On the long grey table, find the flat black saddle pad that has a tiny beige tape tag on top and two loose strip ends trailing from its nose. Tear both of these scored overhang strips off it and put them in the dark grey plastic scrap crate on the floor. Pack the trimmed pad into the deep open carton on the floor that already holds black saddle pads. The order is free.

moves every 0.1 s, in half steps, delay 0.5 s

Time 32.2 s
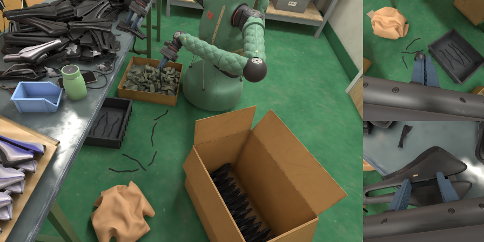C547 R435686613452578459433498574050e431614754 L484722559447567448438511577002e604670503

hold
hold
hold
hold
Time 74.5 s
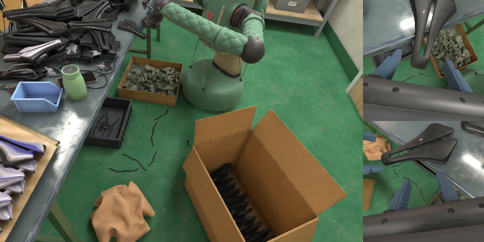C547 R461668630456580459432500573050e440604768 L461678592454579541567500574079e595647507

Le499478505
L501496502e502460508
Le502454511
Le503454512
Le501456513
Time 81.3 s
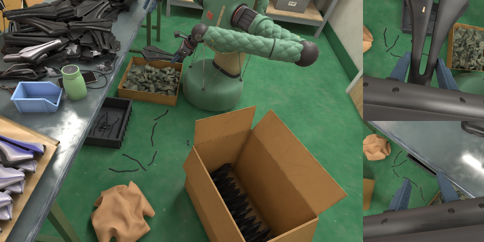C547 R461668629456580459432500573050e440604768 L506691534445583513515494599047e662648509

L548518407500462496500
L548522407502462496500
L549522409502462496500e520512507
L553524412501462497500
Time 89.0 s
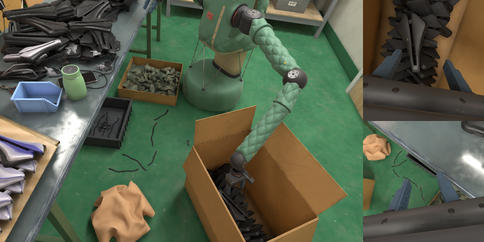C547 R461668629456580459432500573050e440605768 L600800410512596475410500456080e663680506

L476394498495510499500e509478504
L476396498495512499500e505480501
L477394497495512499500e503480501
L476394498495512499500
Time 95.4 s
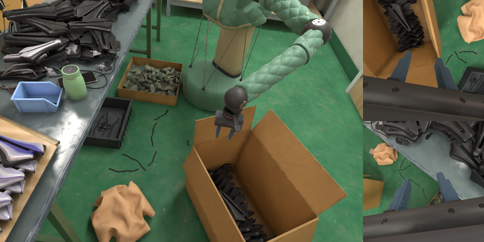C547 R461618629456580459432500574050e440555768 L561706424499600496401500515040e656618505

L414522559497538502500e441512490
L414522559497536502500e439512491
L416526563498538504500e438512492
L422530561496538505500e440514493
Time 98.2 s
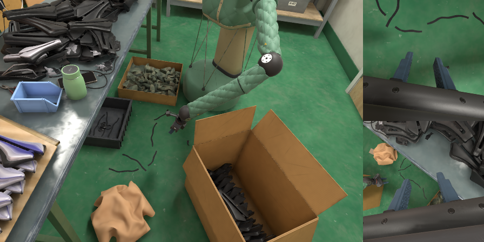C547 R461618629456580459432500573050e440554768 L511804510469592522549496587040e621667509

L550578547504538507500
L558576545507536508500e503570540
L568576546508536507500e503566540
L572574544507536505500e501564541
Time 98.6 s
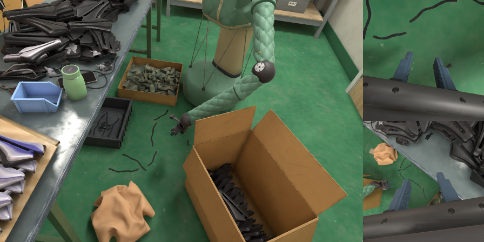C547 R461618629456580459432500573050e440554768 L517823521470590533571498570040e621683515

L573572538507536505500e497562543
L572570539507536505500e492560546
L559556533506530503500e489550541
L547544526504522502500e487540533
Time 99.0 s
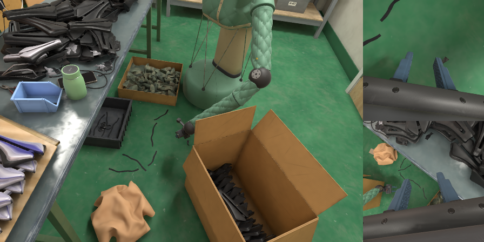C547 R461618629456580459432500573050e440554768 L529840531477586545588498548040e623697523

L526522513502512503500
L512506505
hold
hold
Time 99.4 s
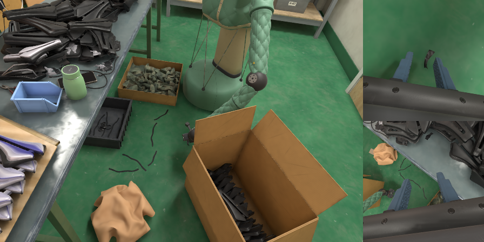C547 R461618629456580459432500574050e440554768 L544855538487583555597499525040e623708531

hold
hold
L497498499
hold
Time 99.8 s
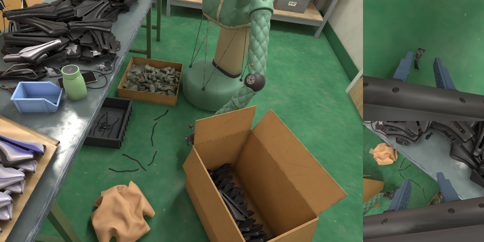C547 R461618629456580459432500573050e440554768 L548859540488582556598500519040e623711533

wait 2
L498524497500492500490
L493550492500484500500
L495556496499484498500
L497542495499488498500
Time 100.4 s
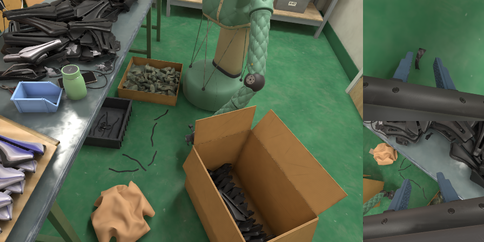C547 R461618629456580459432500573050e440554768 L547859540488582556598500519040e623711534

L499534498500492500500
L499526498
L500514500
hold
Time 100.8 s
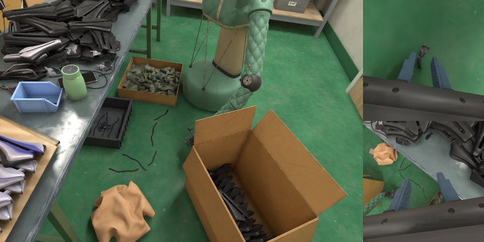C547 R461618629456580459432500574050e440554768 L546867539484582555596500528030e619718540

hold
L500496500498500501470
hold
hold
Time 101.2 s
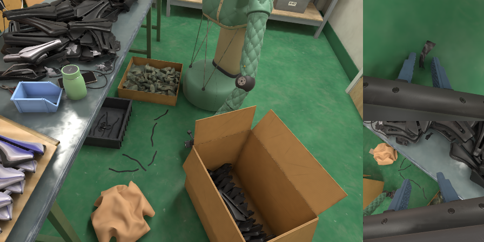C547 R461618629456580459432500573050e440554768 L546874538482582555595500531030e614724547

hold
hold
hold
hold
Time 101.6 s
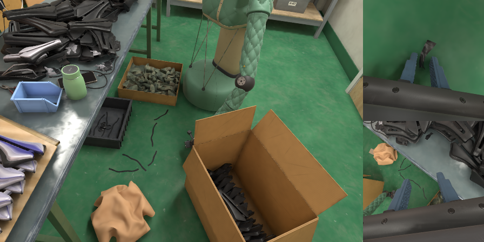C547 R461618629456580459432500573050e440554768 L546874538482582555595500531003e615723546

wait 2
L500496500
L500494500e488498500
L500478500
L498460501
L497450502500498500500
L490444503500496500500
L483436503502494499500
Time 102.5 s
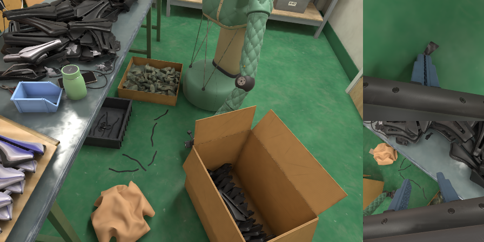C547 R461618629456580459432500574050e439554768 L546873538482582554595500531002e614723546

L475432505502492499500e517458462
L476438507500492500500e513462467
L482452506e509474479
L489470502501498502500e502488492
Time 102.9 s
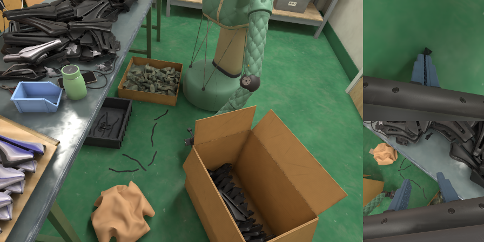C547 R461618629456580459432500574050e440554768 L545864539481582554595500532002e622715538

L497488502
hold
hold
hold
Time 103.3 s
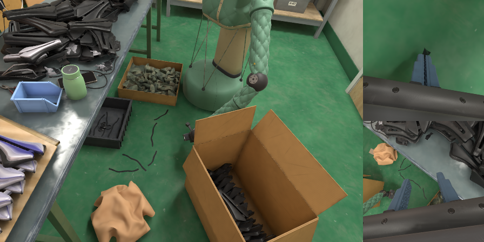C547 R461618629456580459432500573050e440554768 L540852540479582553593500537002e626706530

L487470510499494498500
L474440520496490498500
L466418525496490498500e508446463
L462406529496488498500e501438458
L458400531495486496500e496434458
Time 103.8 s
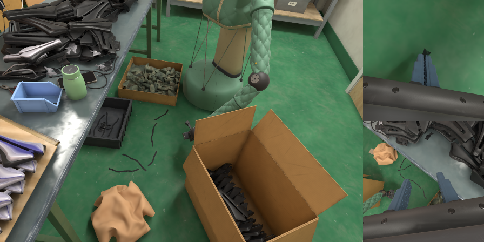C547 R461618629456580459432500573050e439554768 L540851540478582553593500537002e626706529

L458398531495486496500e494434462
L459402533498488497500e488438468
L457400534498488497500
L457398534495486496500
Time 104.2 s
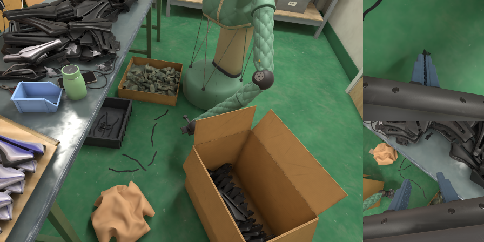C547 R461618629456580459432500574050e440554768 L533836545476584549590500545002e629694521

L459400533495486496500e480440474
L459402533496486498500e476446479
L458400531495486496500e476450482
L460402530497486495500e478456485
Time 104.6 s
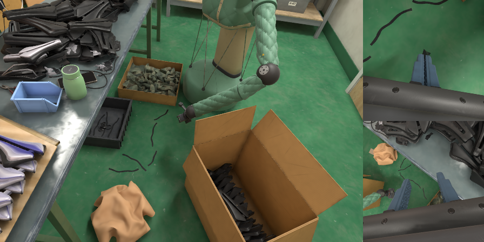C547 R461618629456580459432500574050e440554768 L524815552473586544585499553002e628679513

L459400533496486498500
L459402533496484498500
L457400534497482499500
L457400534498480501500e483474494
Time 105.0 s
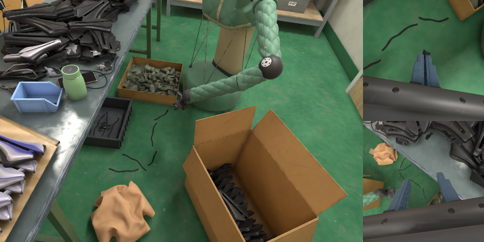C547 R461618629456580459432500574050e440554768 L515794559471588537579499562002e624666508

L458400536498480501500e484474493
L458402536499480503500e479480496
L459400538500476504500e482484497
L461402537500474507500
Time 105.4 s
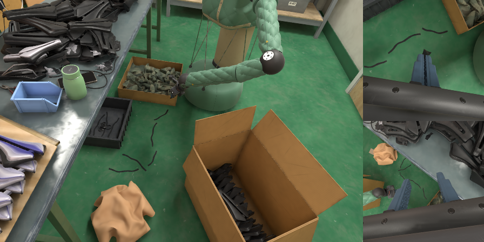C547 R461618629456580459432500574050e440554768 L506773566469590531571500571002e622658506

L459398538501472509500
L459400538501472509500
L458400539502470511500
L458398539503468512500e465502504
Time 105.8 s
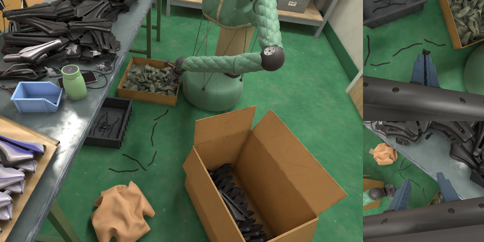C547 R461618629456580459432500574050e440554768 L497753573463589525559502581002e620652504

L459402538503468512500e460498503
L461402537504466514500e455502506
L460400539502464515500e446504506
L461402537502466515500
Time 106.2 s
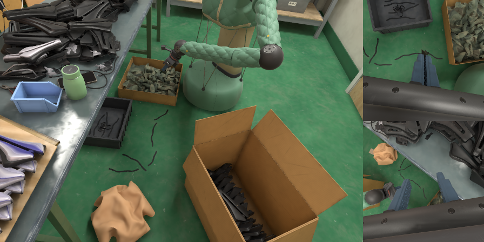C547 R461618629456580459432500574050e440554768 L488731581452586516540505592002e616652505

L462398538502466515500
L462398538502464515500
L461398537502464515500e412494519
L459402533504466514500e410482520
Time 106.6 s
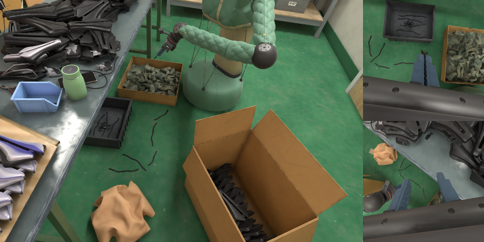C547 R461618630456580459432500574050e440554768 L480711589441581505515505599002e607651505

L455406531503468512500
L440428516502474511500
L424454500501480509500
L417480484500488507500e444498523
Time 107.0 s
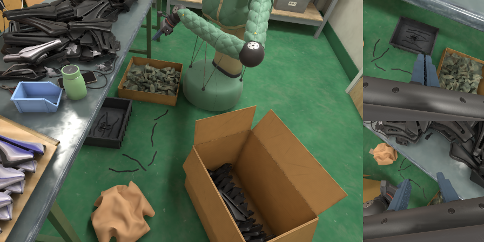C547 R461618630456580459432500574050e440554768 L471689597434574490489504599002e591651509

L416500475e458502520
L419510468e470506515
L422514469e471506514
L428512472
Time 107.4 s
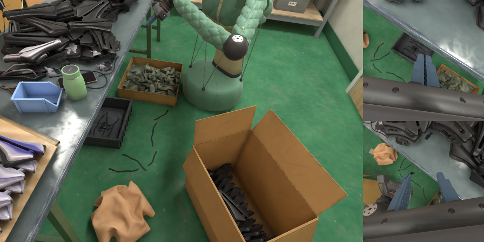C547 R461618630456580459432500574050e440554768 L458674601431569478469500595002e573648514

L440510477500500500500
L470506488
L493500495
hold
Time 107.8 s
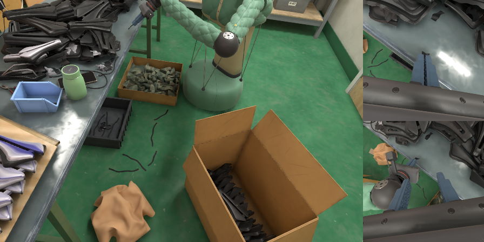C547 R461618630456580459432500574050e440554768 L440676595431568476467500595002e565648518

hold
hold
hold
L503500501
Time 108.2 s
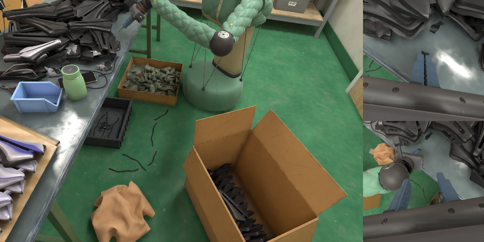C547 R461618630456580459432500573050e440554768 L431678592431568476467500594002e561649520

L504500500
L504498500
hold
L503496501
hold
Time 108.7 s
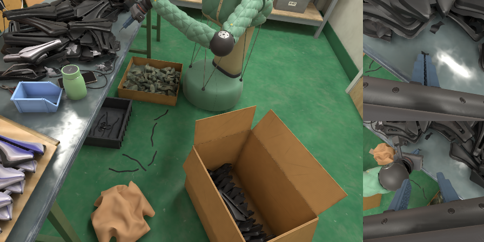C547 R461618630456580459432500574050e440554768 L432678592431568476467500595002e562649520

L494500497
L476504491
L463508484
L459510482e481502511
L469510486
L479512491
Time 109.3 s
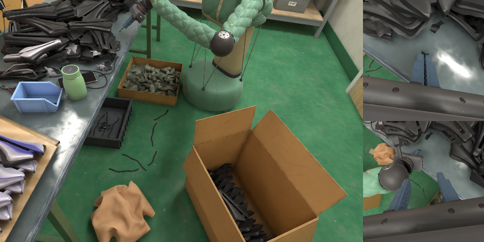C547 R461618630456580459432500573050e440554768 L432678592431568476467500595002e562649520

L491518496
L499520498
L506518499
L507520500
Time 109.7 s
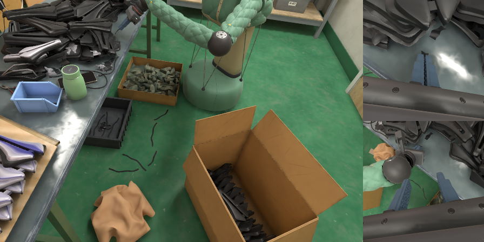C547 R461618630456580459432500574050e440554768 L424680589431568476467500595002e558649522

L507514500500500500523
L505506501
hold
hold
